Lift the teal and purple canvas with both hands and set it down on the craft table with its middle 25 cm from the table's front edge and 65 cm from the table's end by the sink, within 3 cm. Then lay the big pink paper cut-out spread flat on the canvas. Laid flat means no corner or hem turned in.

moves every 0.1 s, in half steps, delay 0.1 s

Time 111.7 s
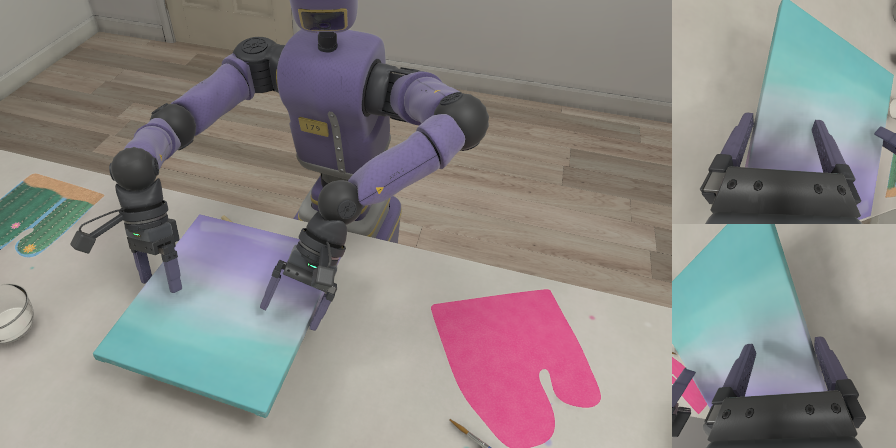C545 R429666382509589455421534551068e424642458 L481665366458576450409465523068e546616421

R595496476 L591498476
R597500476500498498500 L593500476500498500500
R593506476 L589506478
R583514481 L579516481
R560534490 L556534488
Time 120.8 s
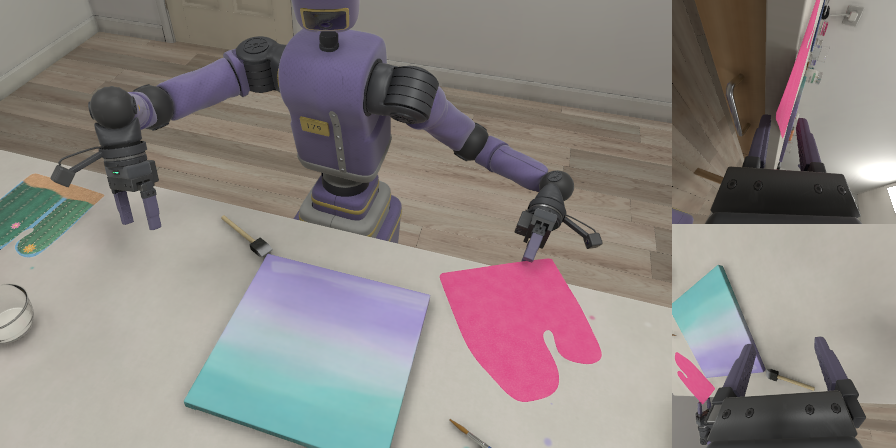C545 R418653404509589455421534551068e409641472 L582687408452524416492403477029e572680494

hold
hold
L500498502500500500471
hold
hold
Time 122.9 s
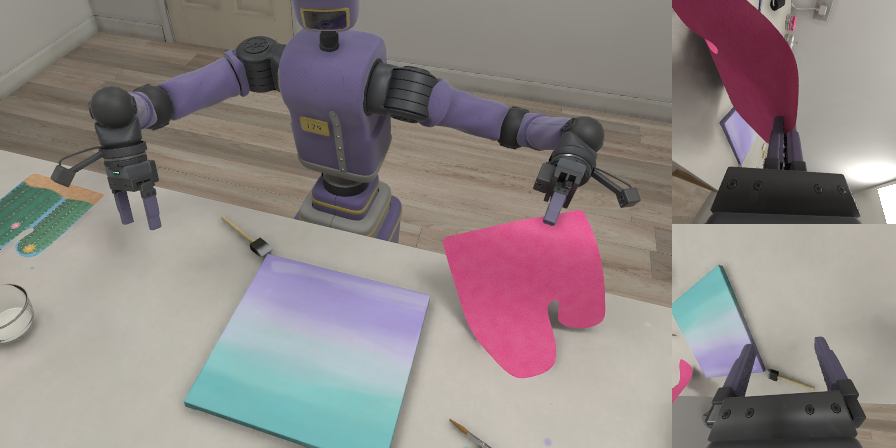C545 R418653404509589455421534551068e409641473 L576642390452525416492403477001e589660477

L478420445
L480424447
L482432453
L487448465
L491466478
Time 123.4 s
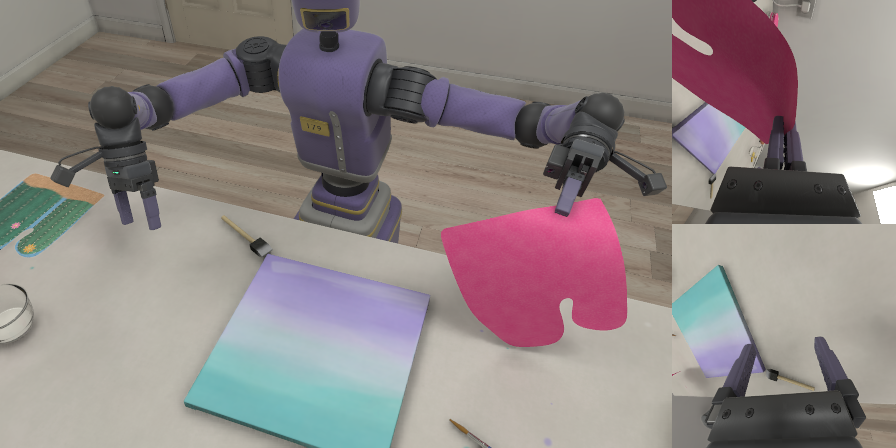C545 R418653404509589455421534551068e409641473 L571622375452525416492403477001e591645459

L498482492
L500492500
hold
hold
hold
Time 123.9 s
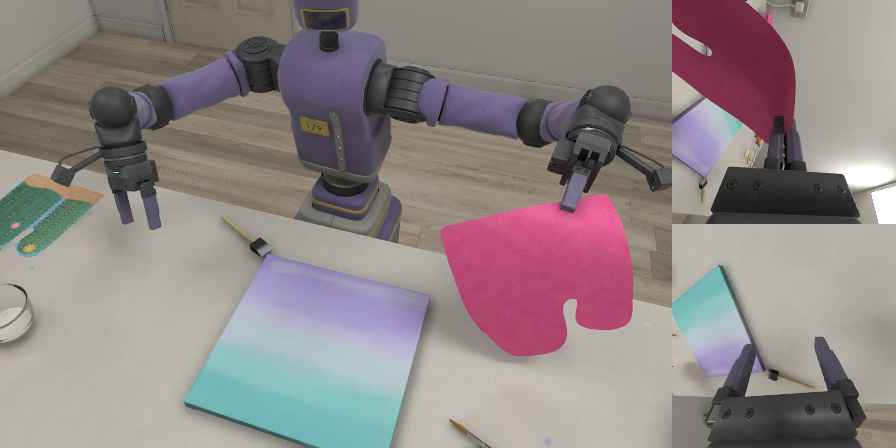C545 R418653404509589455421534551068e409641473 L570618372452524415492403477001e590642455

L482500499500502500500
L462498496500506500500
L436498491500510500500
L413498486500512500500
L399498484500514500500
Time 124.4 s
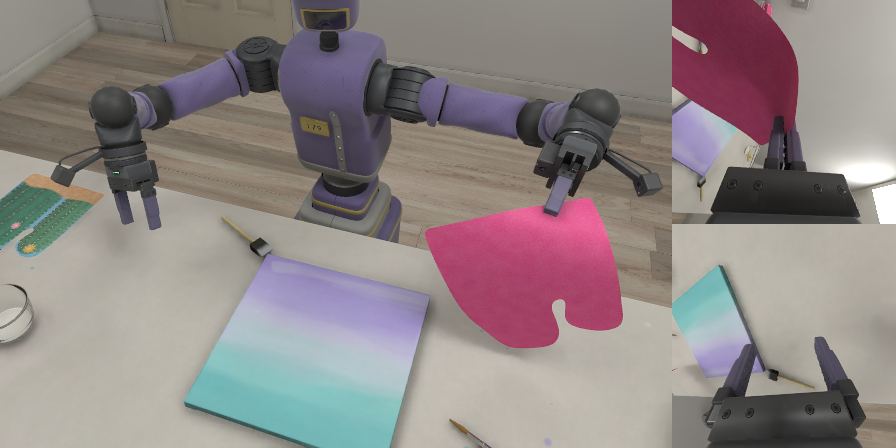C545 R418653404509589455421534551068e409641473 L562618370449524417491403477001e589640454

L393498482500514500500
L391498482500514500500
L391498482500514500500
L393498484502516500500e464466445
L393496484502516500500
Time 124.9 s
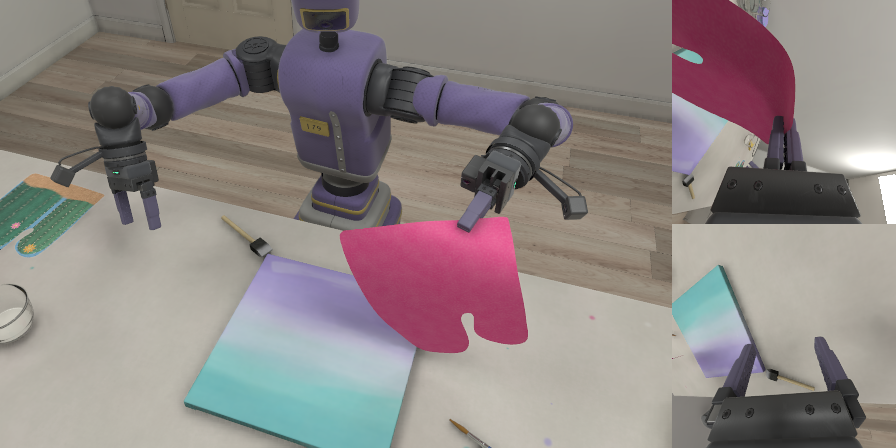C545 R418653404509589455421534551068e409641473 L533618364439525425488403478001e585633444

L391498482500514500500
L391496482498514500500
L393498484500516500500
L393498484500514500500
L393496482500514500500
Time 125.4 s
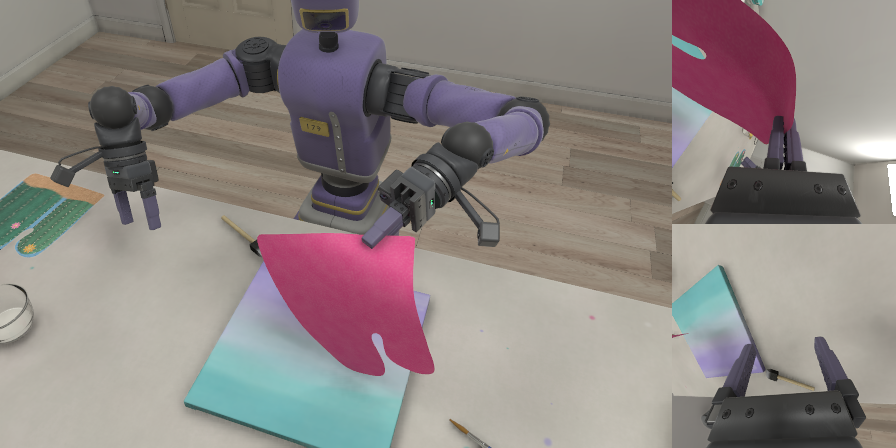C545 R418653404509589455421534551068e409641473 L504618358429526435484404479001e571624431

L393496482500514500500
L395498484500514500500
L401502488500514498500
L436514509500512500500
L477528531500508500500e498502498
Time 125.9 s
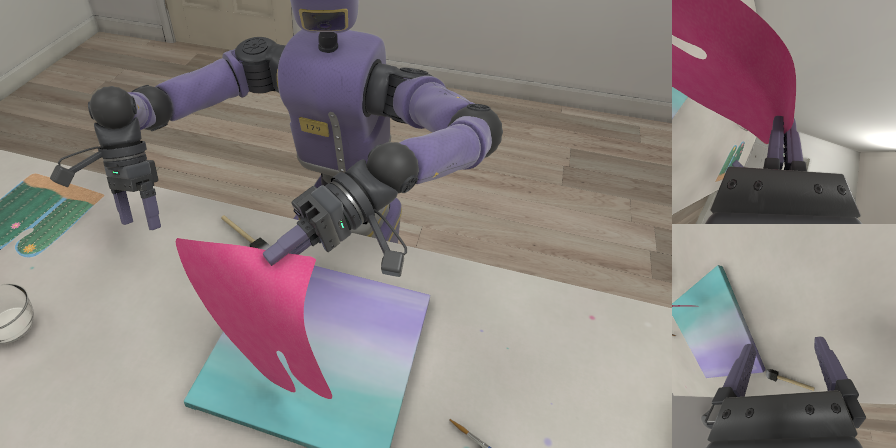C545 R418653404509589455421534551068e409641473 L475618352421527445480404480001e549621420

L516536541498504500500e536500511
L538538544
L546542546
L546546546500500500500
L544550544
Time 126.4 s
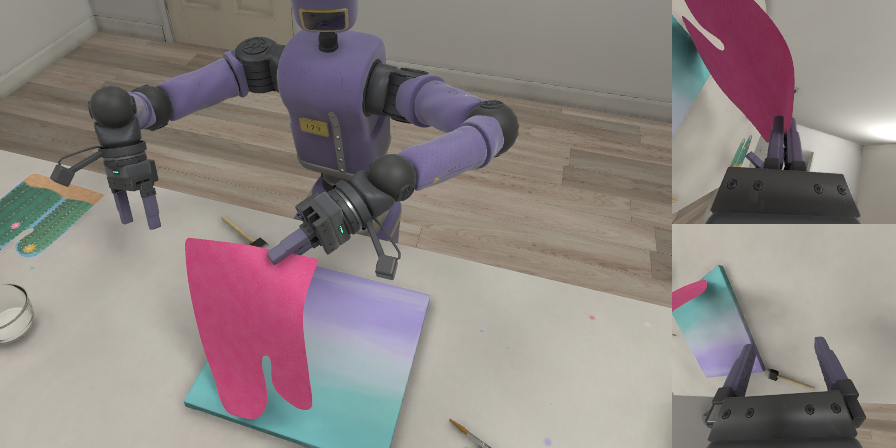C545 R418653404510589455421534550068e409641473 L479628362419526448481404482001e560621424

L544552544
L542554544
L540556544
L538556542
L538558541
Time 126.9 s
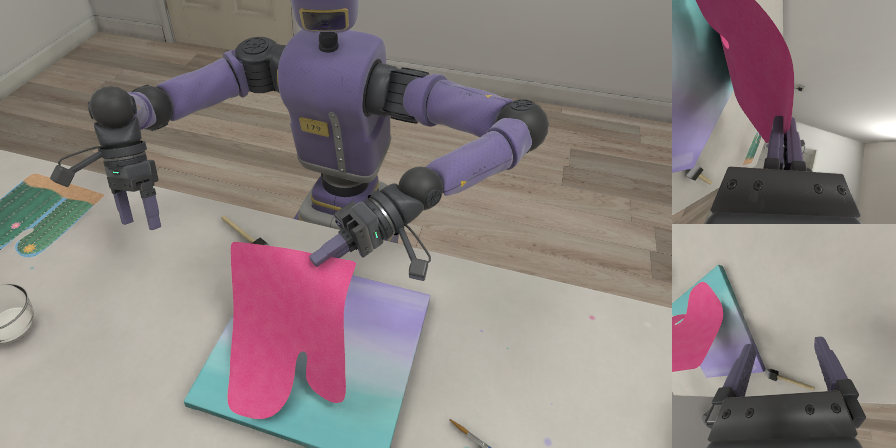C545 R418653404510589455421534550068e409641473 L490641372419526448481404482001e574627432

L536558537502500496500
L531558535
L527558531504502496500
L525556527504500494500
L523554523504500494500
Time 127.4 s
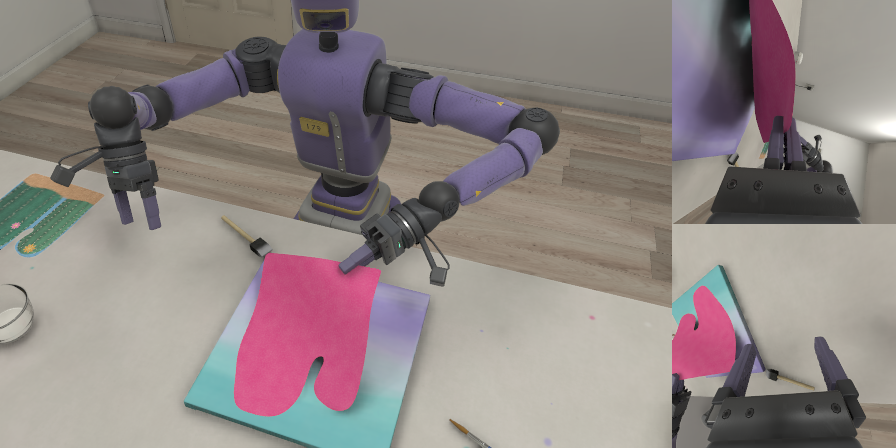C545 R418653404509589455421534551068e409641473 L500659382419528449479404480001e583636441

L521554523506500494500
L521554523506500494500
L521554523504500494500
L517546519504500494500
L513534515504500496500
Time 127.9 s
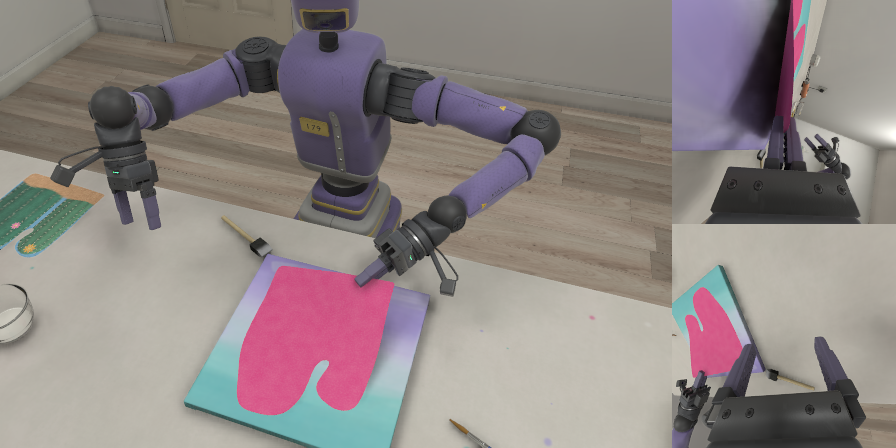C545 R418653404509589455421534551068e409641473 L507674388421534450475406476001e586640446

L508518510
hold
hold
hold
L498492500500500500510
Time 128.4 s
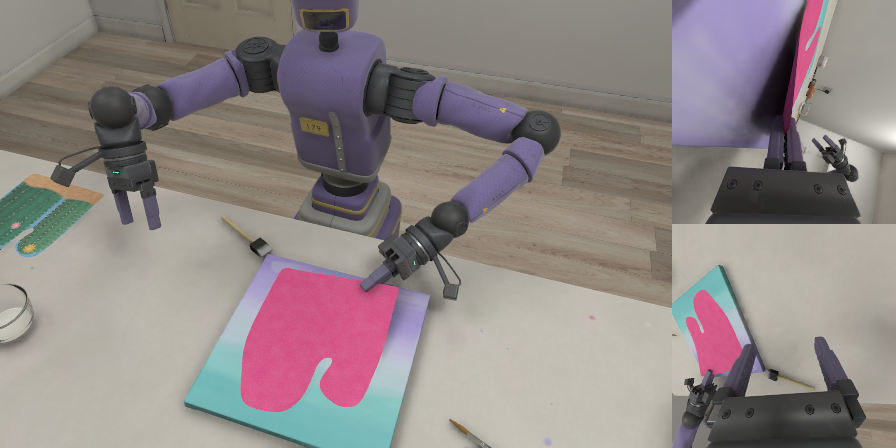C545 R418653404509589455421534551068e409641473 L508679389421537450473407474001e586641447

L498488500500500498515
L508490506
Re502500496 L519494513500500500506e509516520
Re504506492 L527494519e516542539
L531494521500502500510
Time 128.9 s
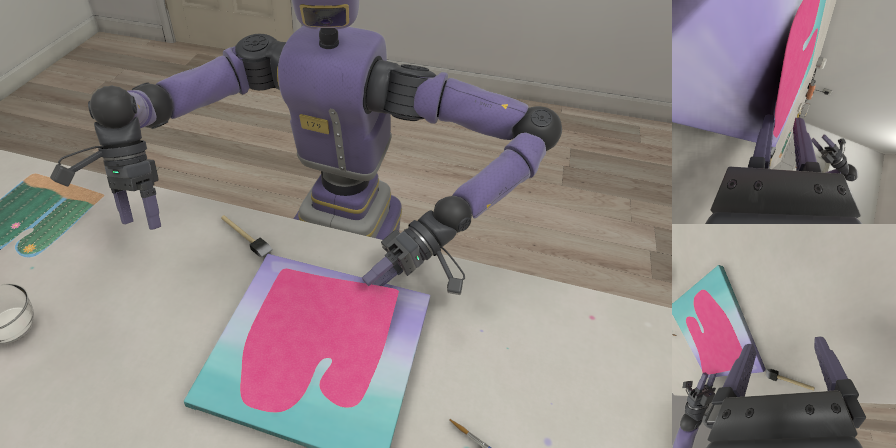C545 R418653404509589455421534550068e409640473 L510678390422537449473407474022e587641449

L525472517502506498500
L520454509508506492512
L516434495513508485500
L513422483517510479511
L513416473517510477500
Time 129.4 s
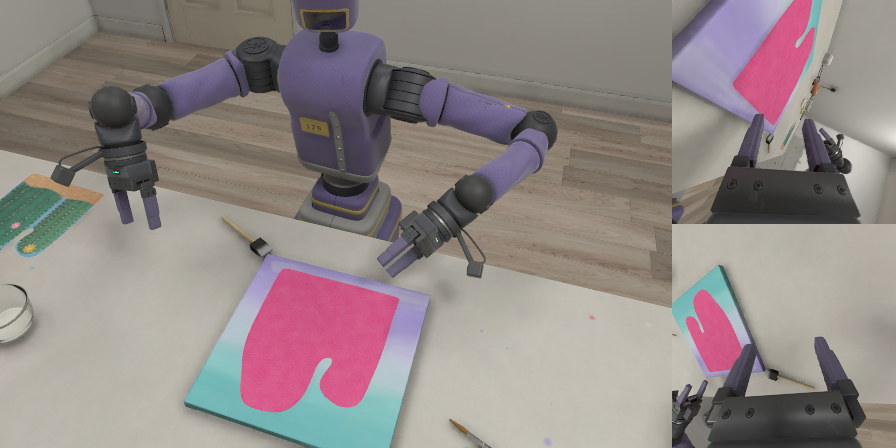C545 R418653404509589455421534551068e409641473 L517667392423547457464412469051e590648457

L515416467515510479509
L515422465515510479500
L513430467515508481504
L509444476511506486500
L505462484506504490500
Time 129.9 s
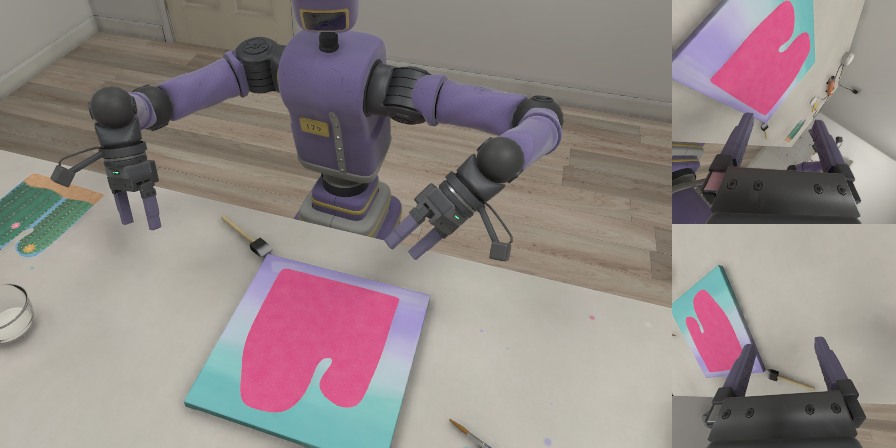C545 R418653404509589455421534551068e409641473 L521646382430566472445426461068e584632443

L504478492502502494500
hold
L500498504500500500500
hold
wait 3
L500500504
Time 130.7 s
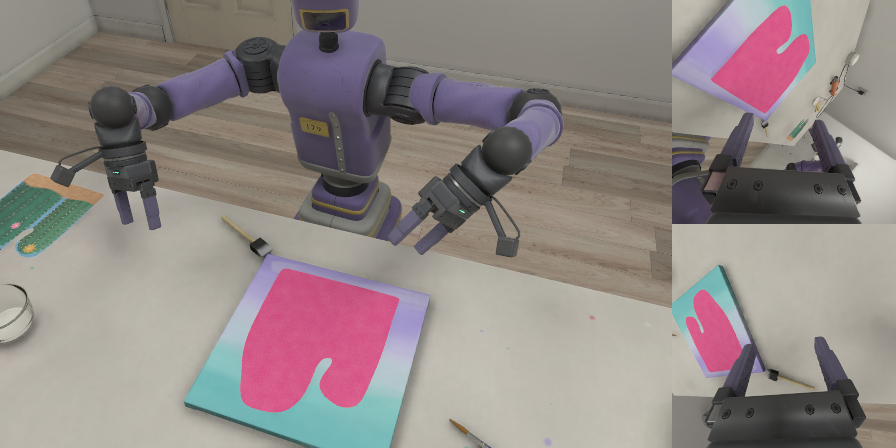C545 R418653404509589455421534551068e409641473 L522642380432569475442429460068e580626440

hold
hold
hold
hold
hold
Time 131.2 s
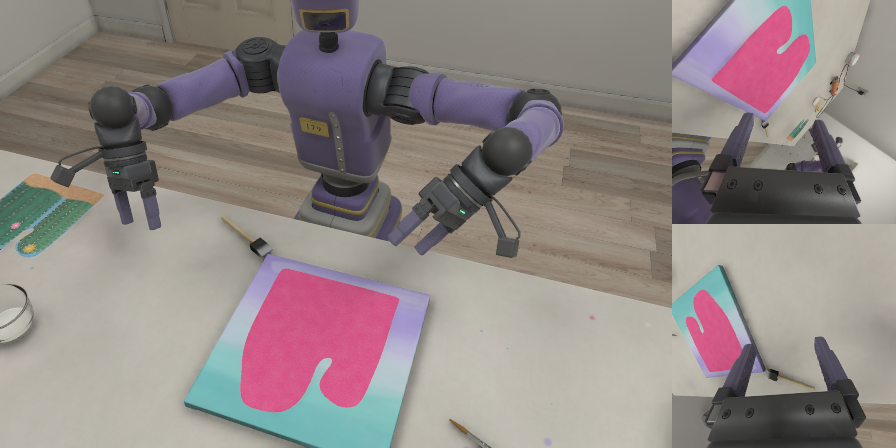C545 R418653404509589455421534551068e409641473 L522642380432569475442429460068e580626440

hold
hold
hold
hold
hold
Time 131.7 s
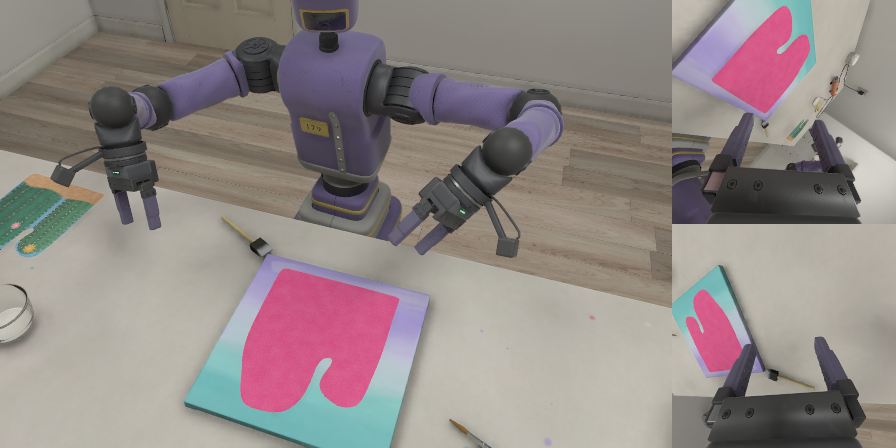C545 R418653404509589455421534551068e409641473 L522642380432569475442429460068e580626440

done
